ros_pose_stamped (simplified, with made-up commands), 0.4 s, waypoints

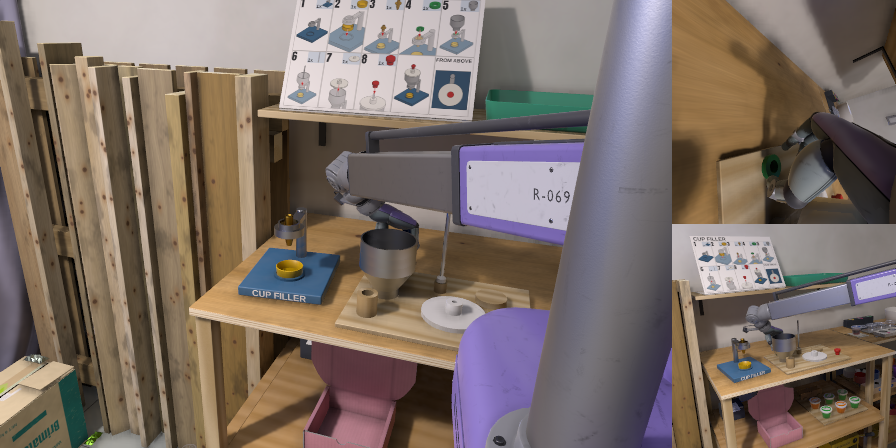R 731 285 838, -29 -18 -94, 53 -85 0, 22, tips 15 20 122, 15 79 123, 6 36 86, -8 31 77, -18 32 70. Camera -269 268 1300, 92 15 -36, 17 -99 3
pose: {position: {x: 0.7315, y: 0.2848, z: 0.8379}, orientation: {x: 0.946, y: 0.272, z: -0.168, w: 0.046}}
gripper: {position: 0.0221}
thumb: {thumb_x: 0.0149, thumb_y: 0.0203, thumb_z: 0.1215}
index: {index_x: 0.0153, index_y: 0.0790, index_z: 0.1232}
middle: {middle_x: 0.0062, middle_y: 0.0359, middle_z: 0.0859}
ring: {ring_x: -0.0085, ring_y: 0.0313, ring_z: 0.0775}
little: {little_x: -0.0181, little_y: 0.0321, little_z: 0.0696}

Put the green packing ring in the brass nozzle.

pose: {position: {x: 0.7266, y: 0.2817, z: 0.8226}, orientation: {x: 0.946, y: 0.273, z: -0.168, w: 0.046}}
gripper: {position: 0.0190}
thumb: {thumb_x: 0.0149, thumb_y: 0.0235, thumb_z: 0.1219}
index: {index_x: 0.0152, index_y: 0.0780, index_z: 0.1232}
middle: {middle_x: 0.0061, middle_y: 0.0366, middle_z: 0.0871}
ring: {ring_x: -0.0087, ring_y: 0.0309, ring_z: 0.0772}
little: {little_x: -0.0178, little_y: 0.0322, little_z: 0.0708}
